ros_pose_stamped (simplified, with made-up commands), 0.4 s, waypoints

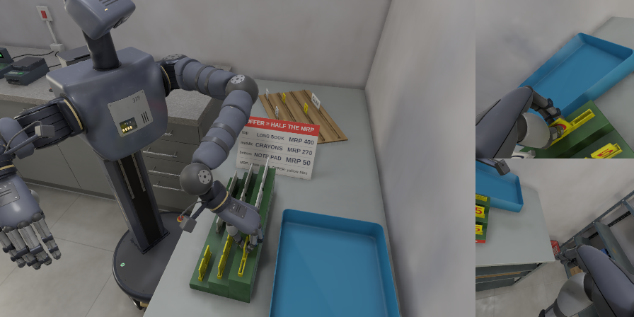R 369 -360 1155, 0 0 -100, 98 -17 0, 96, tips 15 -12 123, 21 106 124, 4 106 125, -13 107 122, -28 104 102. L 625 -40 1007, 7 3 -100, -90 -43 -7, 1, tips 14 -39 124, 24 -55 126, 6 -54 126, -11 -43 56, -22 -42 51. Base. Camera 884 -344 1641, -51 55 -66, 74 67 -1
right_pose: {position: {x: 0.3693, y: -0.3598, z: 1.1546}, orientation: {x: 0.766, y: 0.642, z: 0.000, w: 0.001}}
right_gripper: {position: 0.0960}
right_thumb: {thumb_x: 0.0150, thumb_y: -0.0120, thumb_z: 0.1231}
right_index: {index_x: 0.0211, index_y: 0.1056, index_z: 0.1242}
right_middle: {middle_x: 0.0040, middle_y: 0.1063, middle_z: 0.1253}
right_ring: {ring_x: -0.0125, ring_y: 0.1067, ring_z: 0.1216}
right_little: {little_x: -0.0281, little_y: 0.1044, little_z: 0.1022}
left_pose: {position: {x: 0.6252, y: -0.0400, z: 1.0068}, orientation: {x: -0.845, y: 0.534, z: -0.019, w: 0.031}}
left_gripper: {position: 0.0005}
left_thumb: {thumb_x: 0.0141, thumb_y: -0.0387, thumb_z: 0.1243}
left_index: {index_x: 0.0238, index_y: -0.0545, index_z: 0.1257}
left_middle: {middle_x: 0.0056, middle_y: -0.0538, middle_z: 0.1256}
left_ring: {ring_x: -0.0105, ring_y: -0.0425, ring_z: 0.0560}
left_little: {little_x: -0.0220, little_y: -0.0417, little_z: 0.0513}
base: {forward: 0.0000, left: 0.0000, turn_left: 0.000}

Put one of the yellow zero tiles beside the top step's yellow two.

right_pose: {position: {x: 0.3694, y: -0.3596, z: 1.1547}, orientation: {x: 0.766, y: 0.642, z: 0.000, w: 0.001}}
right_thumb: {thumb_x: 0.0149, thumb_y: -0.0120, thumb_z: 0.1231}
left_pose: {position: {x: 0.6250, y: -0.0391, z: 1.0052}, orientation: {x: -0.845, y: 0.534, z: -0.019, w: 0.030}}
left_gripper: {position: 0.0138}
left_thumb: {thumb_x: 0.0140, thumb_y: -0.0315, thumb_z: 0.1243}
left_index: {index_x: 0.0237, index_y: -0.0622, index_z: 0.1256}
left_middle: {middle_x: 0.0056, middle_y: -0.0626, middle_z: 0.1256}
left_ring: {ring_x: -0.0105, ring_y: -0.0415, ring_z: 0.0580}
left_little: {little_x: -0.0220, little_y: -0.0417, little_z: 0.0523}
base: {forward: 0.0000, left: -0.0001, turn_left: 0.000}
